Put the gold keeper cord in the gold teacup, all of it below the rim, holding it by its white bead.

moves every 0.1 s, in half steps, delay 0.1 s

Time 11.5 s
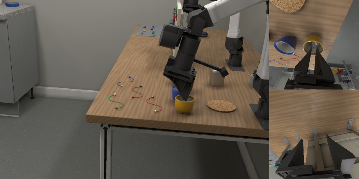C521 R591573695496600501489501401075 L547600502474596508471500404015

L500380500502500503535
L502404499502500499500
L502430499501500497500
L502460499
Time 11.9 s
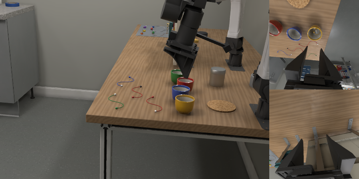C521 R591573695496600501489501401075 L546581502473596508471500404049

hold
L499496498501500497500
hold
hold
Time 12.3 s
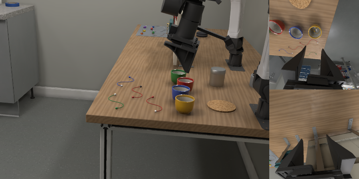C521 R591573695496600501489501401075 L546577502474596508471500404050

hold
hold
hold
hold
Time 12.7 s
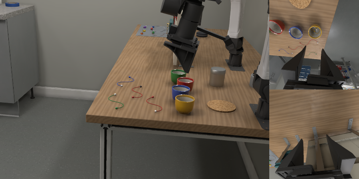C521 R591573695496600501489501401075 L546577502474596508471500404050

hold
hold
hold
hold
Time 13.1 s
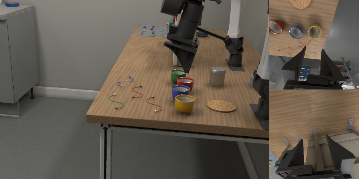C521 R591573695496600501489501401075 L546577502474596508471500404050

hold
hold
hold
hold
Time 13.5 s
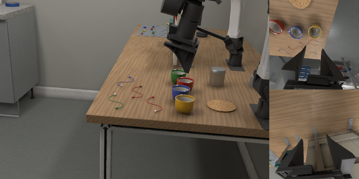C521 R591573695496600501489501401075 L546577502474596508471500404050

hold
hold
hold
hold
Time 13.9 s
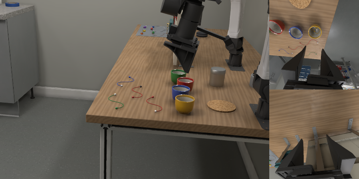C521 R591573695496600501489501401075 L546577502474596508471500404050

hold
hold
hold
hold
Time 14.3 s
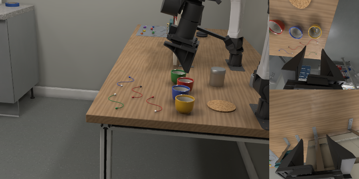C521 R591573695496600501489501401075 L546577502474596508471500404050

done
